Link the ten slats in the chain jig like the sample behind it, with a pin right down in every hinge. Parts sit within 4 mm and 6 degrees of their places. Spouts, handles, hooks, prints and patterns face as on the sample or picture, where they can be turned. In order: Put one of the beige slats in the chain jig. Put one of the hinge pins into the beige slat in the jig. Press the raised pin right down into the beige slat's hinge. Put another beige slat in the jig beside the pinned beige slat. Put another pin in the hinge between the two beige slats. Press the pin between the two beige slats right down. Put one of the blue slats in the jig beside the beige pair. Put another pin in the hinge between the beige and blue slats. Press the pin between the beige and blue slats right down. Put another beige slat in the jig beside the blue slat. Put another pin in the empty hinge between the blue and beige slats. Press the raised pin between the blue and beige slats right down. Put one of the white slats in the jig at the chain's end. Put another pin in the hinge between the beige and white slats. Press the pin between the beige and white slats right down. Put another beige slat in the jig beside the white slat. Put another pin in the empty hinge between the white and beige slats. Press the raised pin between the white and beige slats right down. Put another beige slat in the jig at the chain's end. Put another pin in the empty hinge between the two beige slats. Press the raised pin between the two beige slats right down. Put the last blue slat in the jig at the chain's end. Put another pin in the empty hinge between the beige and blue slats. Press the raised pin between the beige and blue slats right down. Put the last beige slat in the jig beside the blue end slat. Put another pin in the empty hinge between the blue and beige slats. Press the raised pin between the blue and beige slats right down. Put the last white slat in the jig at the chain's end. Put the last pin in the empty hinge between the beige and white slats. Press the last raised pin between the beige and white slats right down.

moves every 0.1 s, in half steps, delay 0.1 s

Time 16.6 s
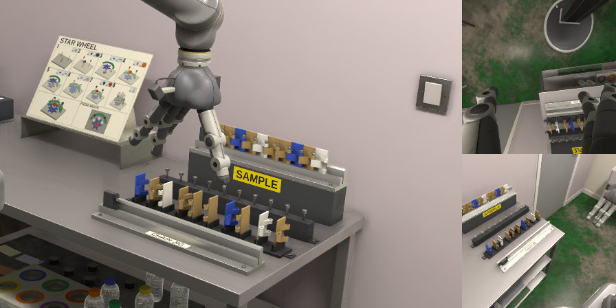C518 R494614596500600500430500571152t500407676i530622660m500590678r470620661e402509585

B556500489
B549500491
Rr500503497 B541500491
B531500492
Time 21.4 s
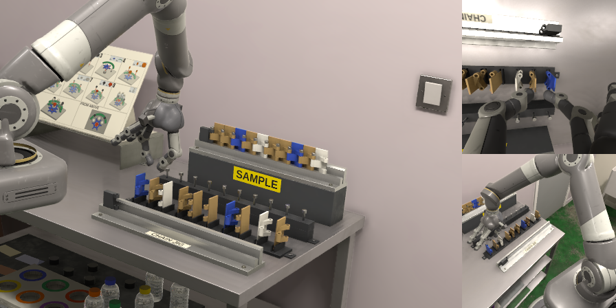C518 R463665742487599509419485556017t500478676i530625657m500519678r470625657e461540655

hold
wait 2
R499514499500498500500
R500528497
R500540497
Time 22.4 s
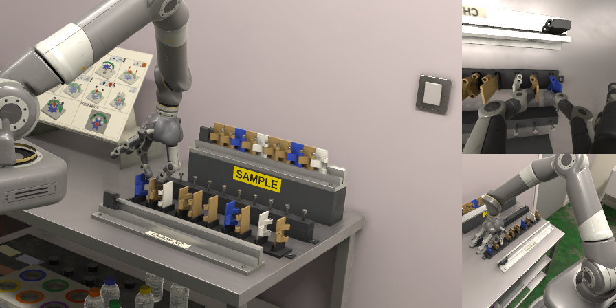C518 R462675742486599509418484555017t500478676i530625657m500519678r470625657e464546658

hold
hold
hold
hold
R500500500499502499500t500505500m500496500
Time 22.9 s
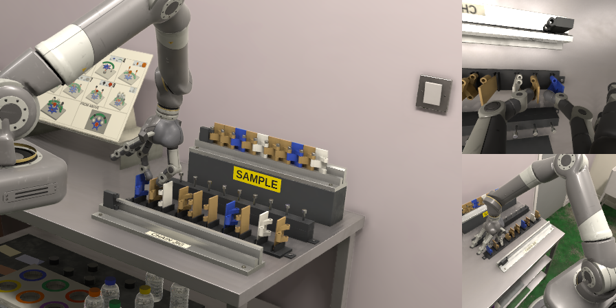C518 R463675741486599509418484555017t500478676i530625657m500519678r470625657e465546658

R499502501
Rt500505500
R500502500t500505500m500496500
R501502499t500505500m500496500
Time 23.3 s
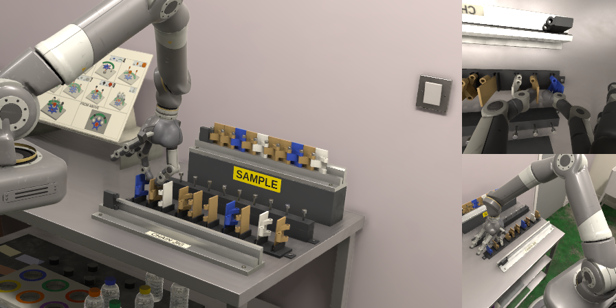C518 R462676742487599509418485556008t500484676i530625657m500515678r470625657e464546659

Rt500505500m500496500
R500502500t500505500m500496500
Rt500502500m500496500
R500496500t500507497i500497502m500488495r500497503
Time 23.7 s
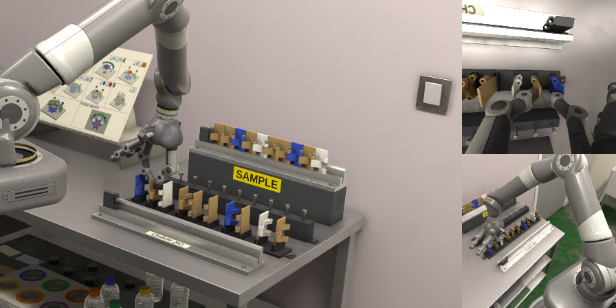C518 R462676742487599509418485556001t500488676i530625657m500512678r470625657e464546659

R500484500t500516492i500493506m500475487r500494506
R499462499500502500500t500523487i500493506m500465478r500493506
R497444494500504500500i500492506m500467480r500492506
R488446481500514500500t500522488i500492506m500466480r500492506
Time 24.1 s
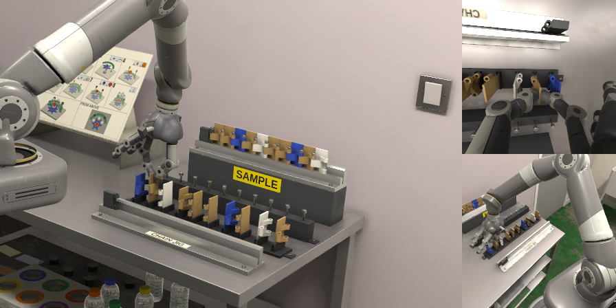C518 R462668741488599509419485557000t500490675i530617663m500510677r470618663e462541656

R475462466500530500500i500492506r500492506
R464478448500548500500i500492505r500492505
R460488436500564500500i500492505r500492505
R471494444500574500500i500492505r500492505
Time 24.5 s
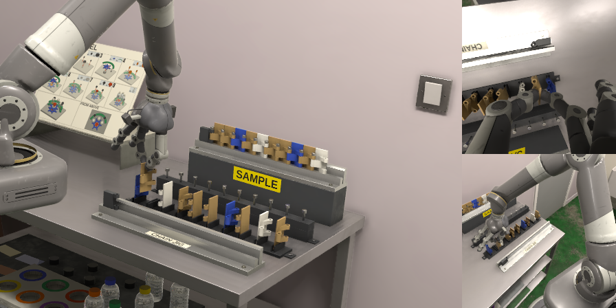C518 R456663731492599513443485581000t500490675i530607670m500510677r470608670e452528649

R487496463499580501500i500492505r500492505
R498500474499584501500i500492504r500492504
R502500479500584500500
R499500473500582500500
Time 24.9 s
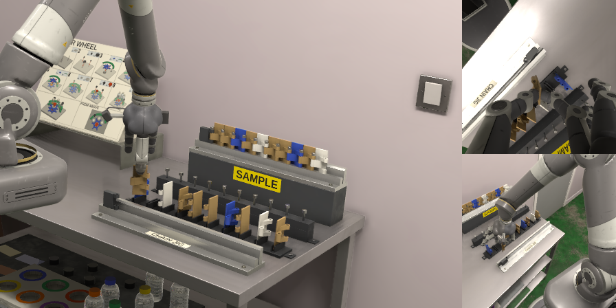C518 R454663724501599516502484599000t500490675i530598675m500510677r470598675e438520649

R491502467500580500500i500496501r500496501
R481504460500566500500
R474504458500548500500
R478504468500530500500
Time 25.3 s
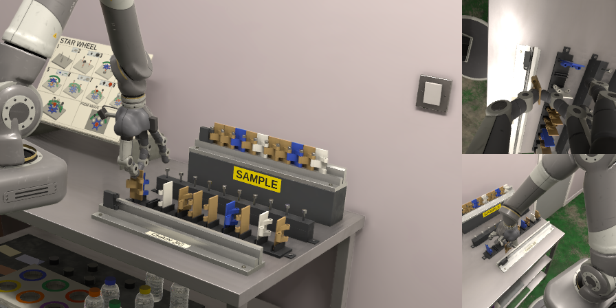C518 R451663716508599514550484585000t500490675i530594676m500510677r470594676e427516650

R488502481499516499500
R496502493
hold
hold
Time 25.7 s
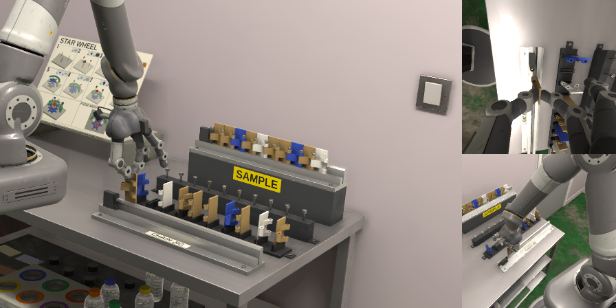C518 R449664713510599513556484582000t500490675i530594676m500510677r470594676e424515650

hold
hold
R499504499500500503500
R499510499498500504500
R501514499
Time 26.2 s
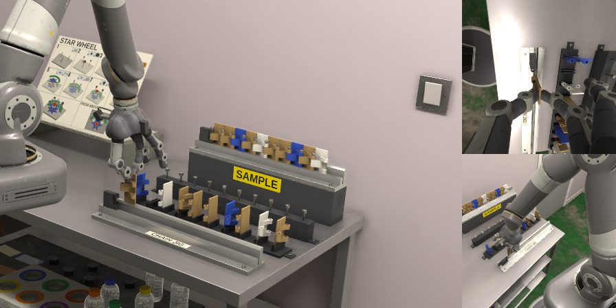C518 R449665713508599512556486582000t500490675i530594676m500510677r470594676e426516651

R500518500
R499522499
R500522500
R500522500
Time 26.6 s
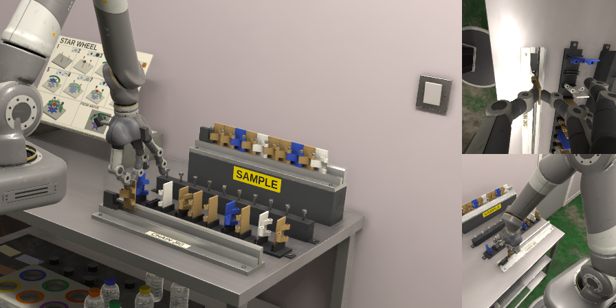C518 R449669713508599512556486582000t500490675i530594676m500510677r470594676e427518654

R500522500
R500520500
R500518500
R500514500
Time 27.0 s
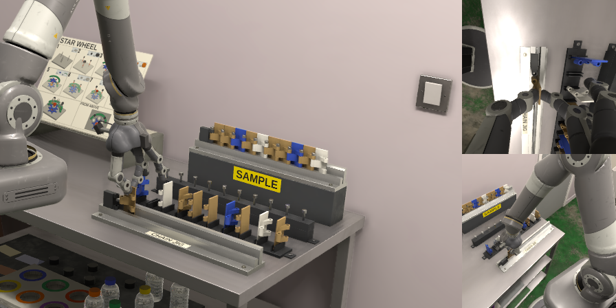C518 R449674713508599512556486582000t500490675i530594676m500510677r470594676e429520658

R497510500
R496504504
R493502504
R491500505
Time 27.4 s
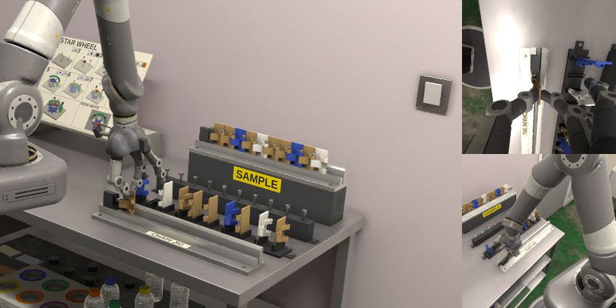C518 R448675714508599512556486582000t500490675i530594676m500510677r470594676e428521660

R490500507
R490500507
R491500505
R493500504
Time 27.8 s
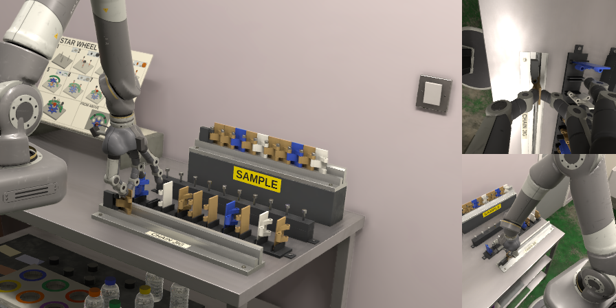C518 R446675715508599512556486582000t500490675i530594676m500510677r470594676e427521661

R494500503
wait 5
Rt500511495m500481491
Rt500499500m500499500
Rt500498500m500501500
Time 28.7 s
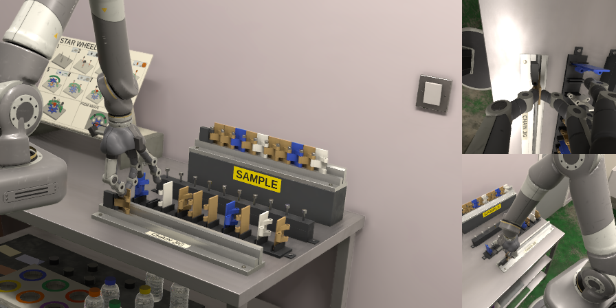C518 R445675716508599512556486582000t500489675i530594676m500510677r470594676e427521661

R500496500t500498500m500502500
R500484500t500497500m500503500
R501470501t500491500i500509496m500508500r500509496
R504458507500496500500t500488500i500519490m500511500r500516492
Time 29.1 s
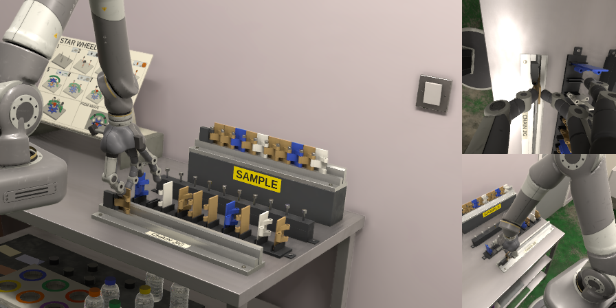C518 R445673716508599512556486582004t500486675i530594676m500514678r470595676e426519658

R507452519500488500500m500508500r500521488
R516466540499472501500i500519488r500519488e529504484
R526488564497458503500i500513491r500514490
R535502583496446501500i500510492r500509493
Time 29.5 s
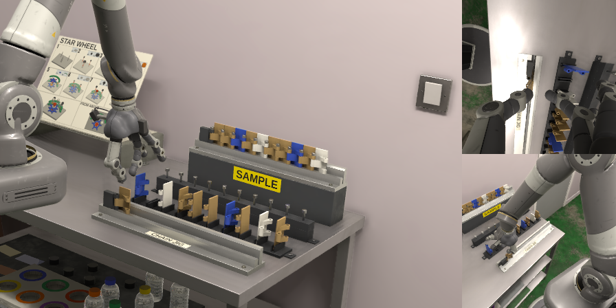C518 R448665722506599512542486590024t500475675i530617664m500522678r470618663e431520655

R539504593497438500500i500505496r500504496
R539502596499436501500i500503497
R541502594499434501500r500502498
R540504594499434499500r500503497
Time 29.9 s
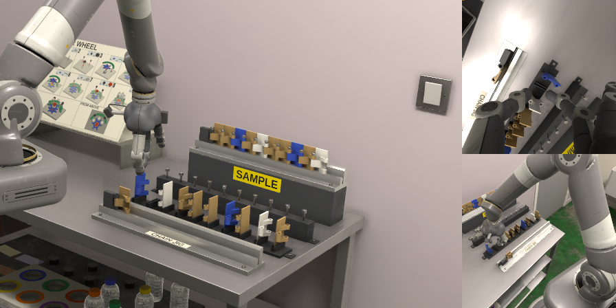C518 R456665742499599511497489599025t500475675i530623658m500523678r470620661e446532664

R539502596499436499500r500503497
R536502596499436499500r500505496
R538504591500438497500
R531516576500450497500
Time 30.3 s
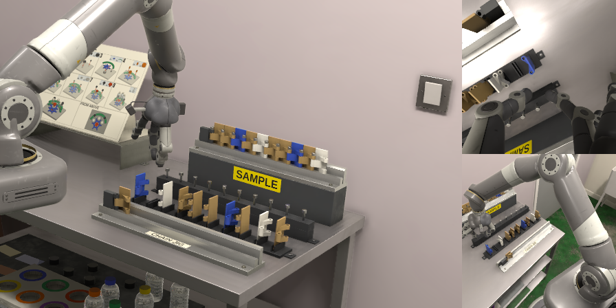C518 R464666763495600507450492586025t500475675i530625657m500523678r470621660e454550676

R523528556500462497500
R511540531501478499500
R504546513501492499500
R503536503
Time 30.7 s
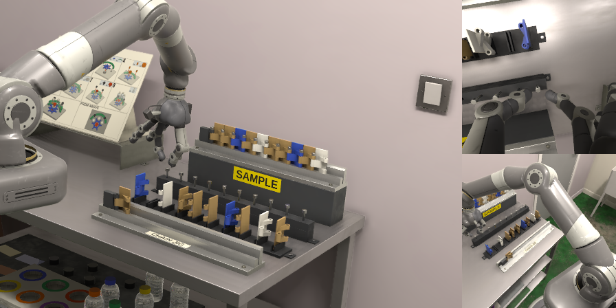C518 R468673773494600504431492572025t500475675i530625657m500523678r470623658e455562683

R503522500
R501508499503500500500
hold
R500498500
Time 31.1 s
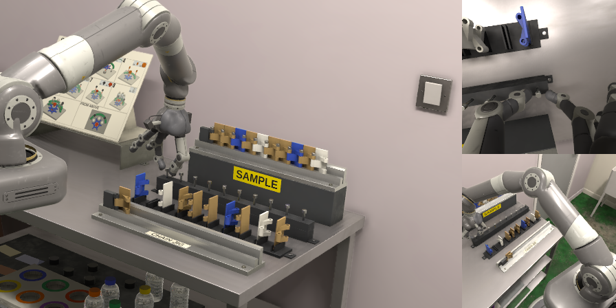C518 R469678773494600505430492571025t500475675i530625657m500523678r470623658e456563683

hold
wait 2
R500500500499500499500t500503500m500496500r500501499
R500502500500500497500
Rt500504500m500496500
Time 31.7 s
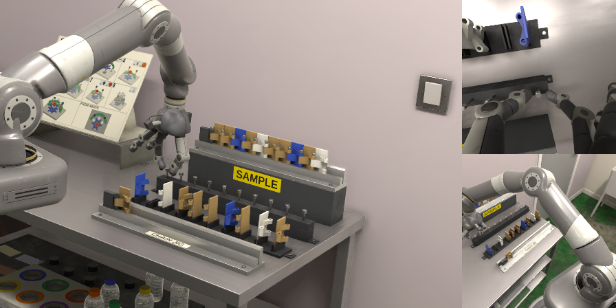C518 R469678774495600505430493571022t500476675i530625657m500521678r470623659e456563684

Rt500504500m500496500r500502498
R500502500m500496500
Rt500504500m500496500
R500500500m500496500
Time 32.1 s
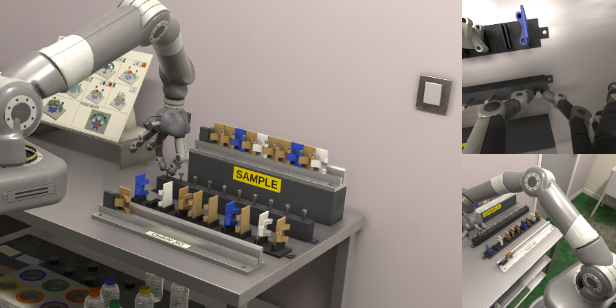C518 R469678774495600506430493571014t500480675i530625657m500516678r470622659e456563684

R500496500t500504500m500496500
R500492500m500495500
R500482500t500501500i500499501m500497499
R500460500t500504498i500495504m500492496r500499500
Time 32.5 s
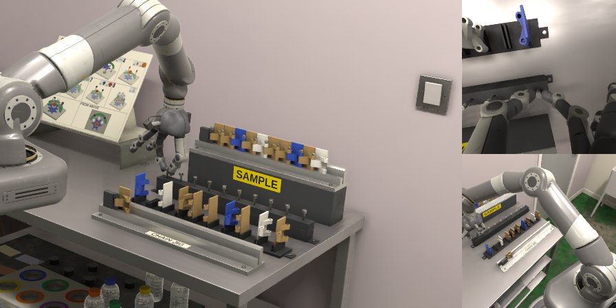C518 R469677774495600506430493571009t500482676i530625657m500514679r470622659e455562683

R499440496t500508497i500493506m500487494r500495504
R492430480i500493506m500487494r500492506
R482432461499502501500t500509497i500492506m500487495r500494505e495440457
R470454434499504501500i500492506r500496503e497432445
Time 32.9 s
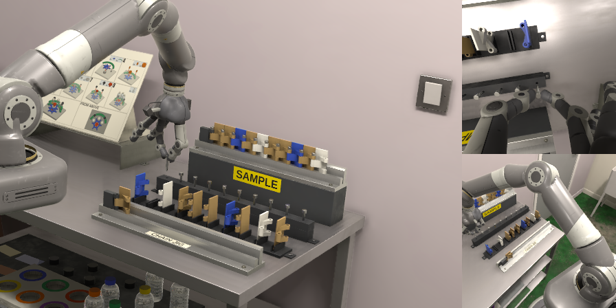C518 R468664771495600506431493572007t500482675i530618663m500513677r470612667e454551677

R459478411500506500500i500492506r500498501e493428438
R451492400500508500500i500492505m500486494
R450496399499506501500i500492505r500498501
R451498397499506501500i500492505r500495503
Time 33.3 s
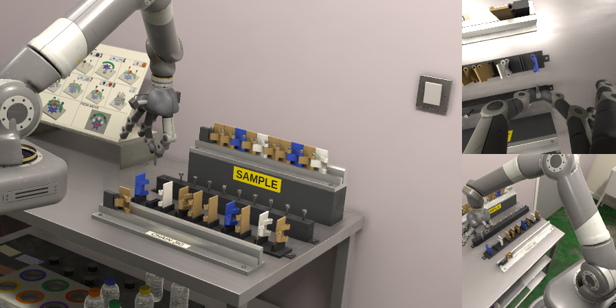C518 R458659751496600507434492575007t500483675i530608670m500513678r470608670e451535663

R453498399499506501500i500492505r500494503
R450498399499506501500
R451498403499506501500r500496502
R459504420499504501500i500499500r500495502
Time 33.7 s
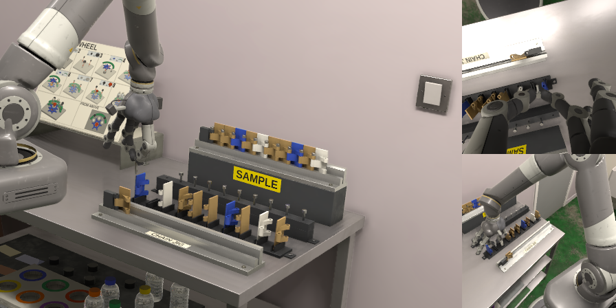C518 R447659729496600507438492578007t500483675i530600675m500513678r470602673e442523649

R467510440
R480510464497502503500i500499500r500495502
R488506481i500497501r500496502
hold
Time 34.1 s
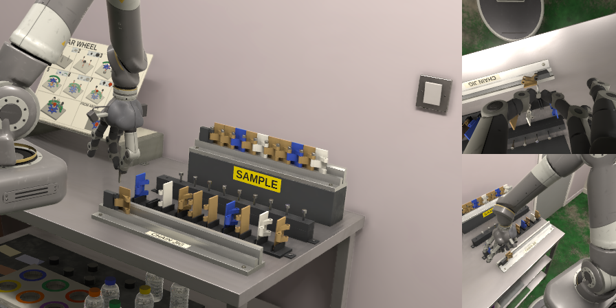C518 R441660717496600506439492579007t500483675i530598675m500513678r470597675e439519645

R499500499i500497501
hold
hold
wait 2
R499506501500500497500
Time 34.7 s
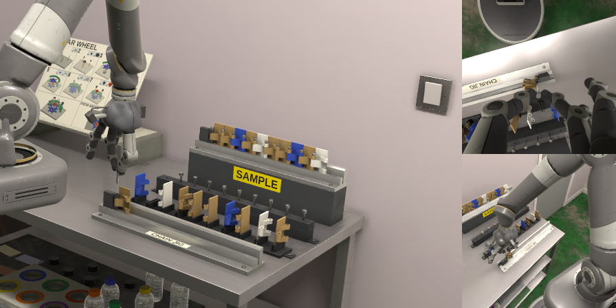C518 R441661717495600506439492579007t500483675i530595676m500513678r470595676e439519646

R499512501502498496500
R499518501
R500522500
R501522499
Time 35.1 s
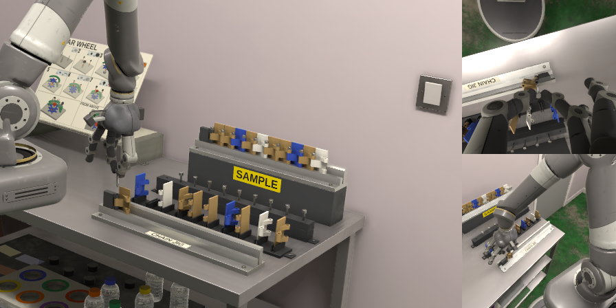C518 R441664717497600507438493579007t500483675i530595676m500513678r470595676e440521648

R500516500
R500512500
R500512500
R500514500
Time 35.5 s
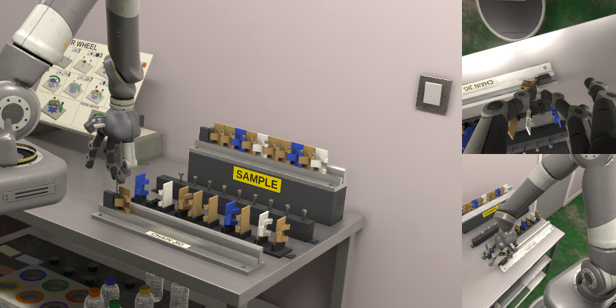C518 R441667717497600507439493579007t500483675i530595676m500513678r470595676e441522650

R500514500
R500510500
R500508500
R499506499
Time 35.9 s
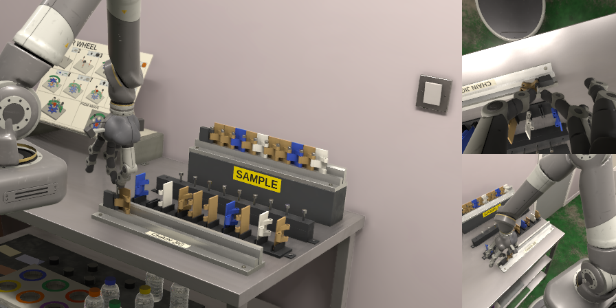C518 R441670717497600507439493579007t500483675i530595676m500513678r470595676e442523652

R500506500
hold
hold
hold
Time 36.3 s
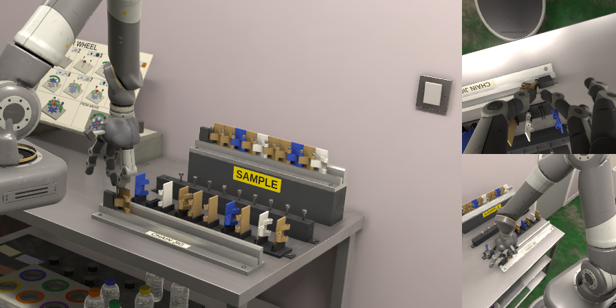C518 R441671717497600507439493579006t500483675i530595676m500513678r470595676e442524652

Rt500506497m500490496
R500502500t500502499m500497499
Rt500499500m500501500
R501498499t500498500m500502500
R500488497503500503500t500496500m500503500
R502480496506500506500
R506476489507502507500
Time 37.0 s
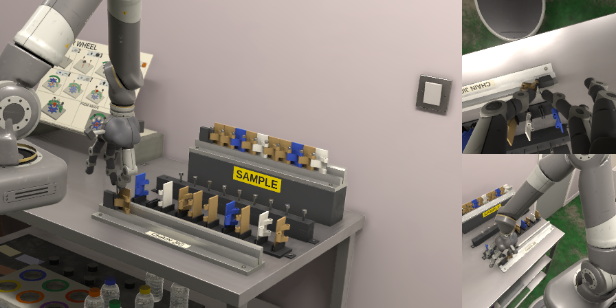C518 R441669717496600508439491578012t500480675i530595676m500516678r470595676e443523649

R512480483508500509500t500499500i500514492m500503500r500515492
R512490480510500510500i500520489r500517491
R512500480510500510500i500520488r500520487
R507506487i500517488r500516489
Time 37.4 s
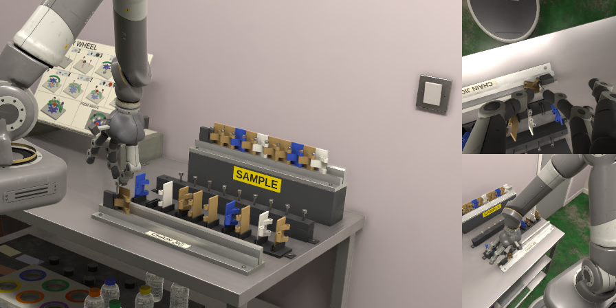C518 R443666713489598514440482578017t500479675i530610668m500518678r470608670e447522640

R503510494i500511491m500501500r500513490
R499512499i500508494r500509493
R497514497
R499520496t500500501r500503497
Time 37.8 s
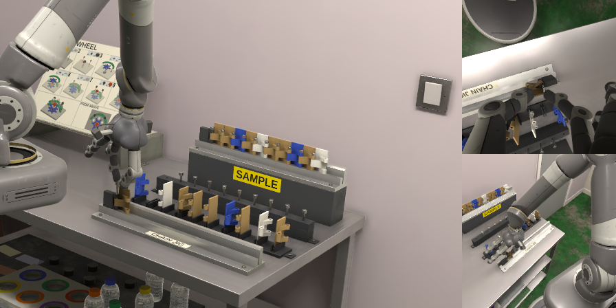C518 R443668712488598516440480577017t500479675i530624658m500519677r470622659e448523640

R499528499500500500500m500501501
R499532499r500501499
R500534497m500501502r500503497
R500534497
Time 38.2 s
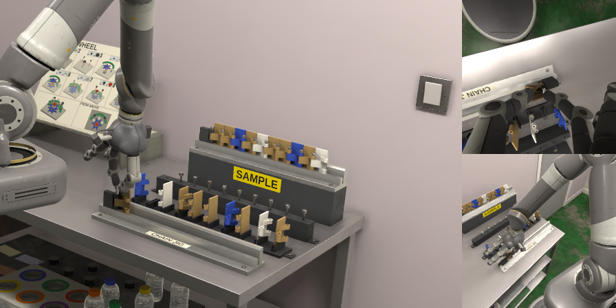C518 R443672712488598517440479577017t500478676i530624658m500519676r470622659e450525643

R499532499m500501503r500503497
R500528497
R502526496m500502504r500503497
hold
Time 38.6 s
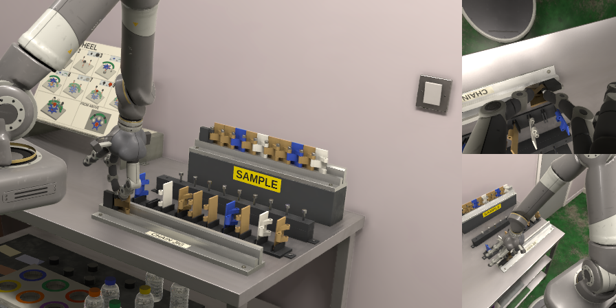C518 R443675712487598518440478577017t500478676i530624658m500519676r470622659e452526644

Rm500502505
Rm500503505
hold
R501524499m500503506
R500512497
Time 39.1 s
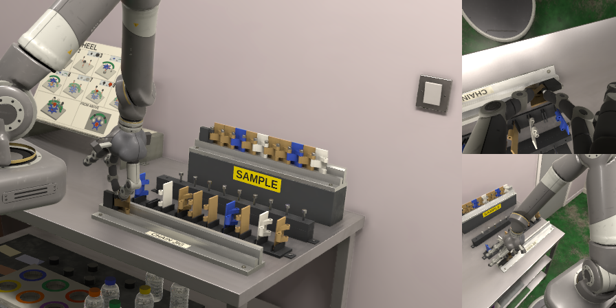C518 R443675712487597519440477576017t500478676i530624658m500519676r470622659e452527643

R501496499m500504506
R504472502
R511450506496498499500
R534454512497492497500i500500499m500498498
